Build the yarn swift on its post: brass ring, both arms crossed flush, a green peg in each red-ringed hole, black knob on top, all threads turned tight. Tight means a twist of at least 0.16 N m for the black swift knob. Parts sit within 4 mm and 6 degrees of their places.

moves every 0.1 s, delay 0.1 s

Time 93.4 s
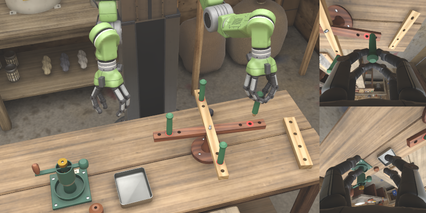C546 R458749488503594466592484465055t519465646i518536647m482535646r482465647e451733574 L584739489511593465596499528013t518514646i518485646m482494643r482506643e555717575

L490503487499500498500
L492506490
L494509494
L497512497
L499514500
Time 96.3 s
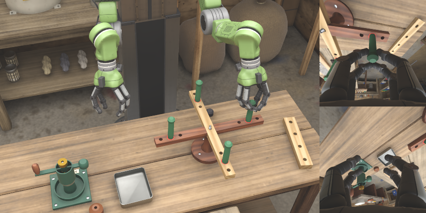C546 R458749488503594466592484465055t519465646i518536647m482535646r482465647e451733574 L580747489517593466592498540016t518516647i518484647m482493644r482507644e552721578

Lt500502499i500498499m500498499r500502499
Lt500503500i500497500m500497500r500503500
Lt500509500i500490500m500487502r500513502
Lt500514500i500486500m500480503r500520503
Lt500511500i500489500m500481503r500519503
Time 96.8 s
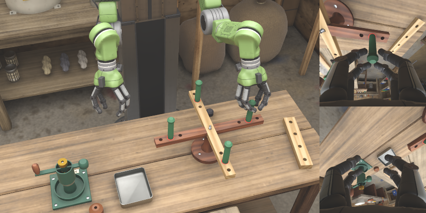C546 R458749488503594466592484465055t519465646i518536647m482535646r482465647e451733574 L580747489517593466592498540033t518524646i518475646m482483645r482517645e552721578

Lm500487502
Lr500506501
Lr500503500
L500497501t500501500r500502500
L500493501m500499500
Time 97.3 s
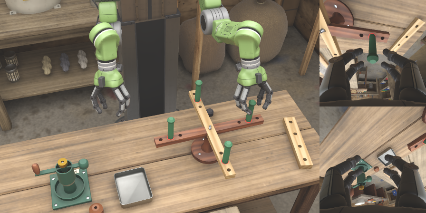C546 R458749488503594466592484465055t519465646i518536647m482535646r482465647e451733574 L580747489517593466592498540045t518531646i518469646m482470647r482530646e552721578

L500486501
L500479501
L496475501501501500500
L491475500502504500500
L486480504503510499500
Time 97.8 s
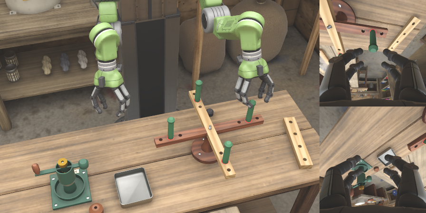C546 R458749488503594466592484465055t519465646i518536647m482535646r482465647e451733574 L578736489516593467593497537046t518531646i518469646m482469647r482531646e553716574

L482486511504516499500
L482495523505522498500
L487503534505527497500
L492512542505529497500
L496520546505530497500
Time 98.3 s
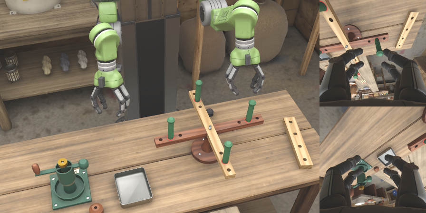C546 R458749488503594466592484465055t519465646i518536647m482535646r482465647e451733574 L570735502507595470600491496046t518531646i518469646m482469647r482531646e550714586

L498527546504530497500
L498533544504529497500
L494538539504527498500
L490541533504526499500
L485543526504525500500
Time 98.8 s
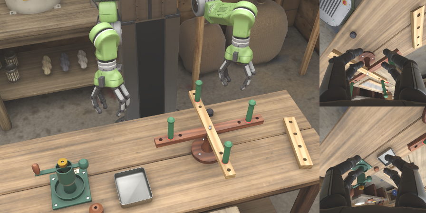C546 R458749488503594466592484465055t519465646i518536647m482535646r482465647e451733573 L567754524497597476583489445046t518531646i518469646m482469647r482531646e544719607

L480544519504523502500
L474545511505520503500
L471544503504517503500
L471539497503514503500
L475531494502510503500
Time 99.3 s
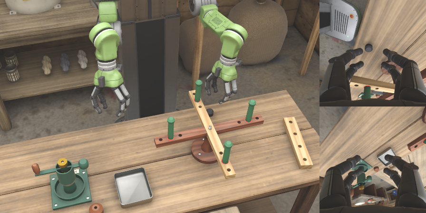C546 R458749488503594466592484465055t519465646i518536647m482535646r482465647e451733574 L553777529485598486558498419046t518531646i518469646m482469647r482531646e544724612

L482522494501506502500
L490513497
L496506499500501501500
L499502500
hold
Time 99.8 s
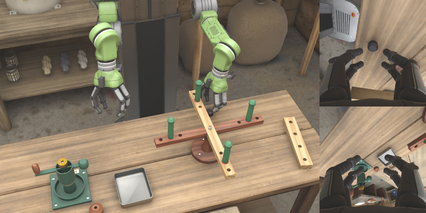C546 R458749488503594466592484465055t519465646i518536647m482535646r482465647e451733574 L548784527482598489553500415046t518531646i518469646m482469647r482531646e545726609

hold
L500500501
L499504500
L498509500500499500500
L497516499
L496520498
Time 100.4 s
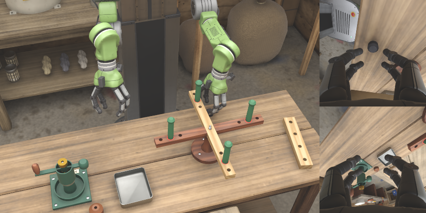C546 R458749488503594466592484465055t519465646i518536647m482535646r482465647e451733574 L547787527482598489554500416046t518531646i518469646m482469647r482531646e545727609

L497517498
L498511499
L499505500
hold
hold
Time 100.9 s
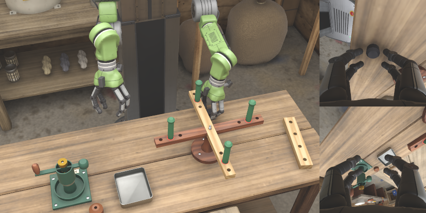C546 R458749488503594466592484465055t519465646i518536647m482535646r482465647e451733574 L546794526482598489554500416046t518531646i518469646m482469647r482531646e545728609

Lt500498500i500502500m500503500r500498500
Lt500492500i500508500m500508500r500492500
Lt500489500i500511500m500512500r500488500
Lt500489500i500511500m500512500r500488500
Lt500489500i500511500m500512500r500488500
Lt500499500i500501500
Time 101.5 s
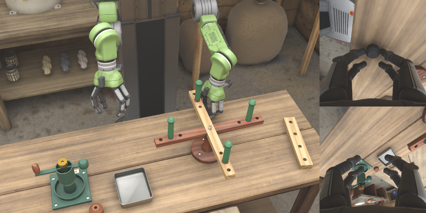C546 R458749488503594466592484465055t519465646i518536647m482535646r482465647e451733574 L546794526482598489554500416029t518522647i518477647m482481647r482520646e545728609

Lt500495497i500510496m500506497r500494497
Lt500489495i500519493m500512494r500488494
Lt500483493i500524490m500517491r500484491
L501496501m500513493
L502492501t500482494i500524491m500510496r500490496
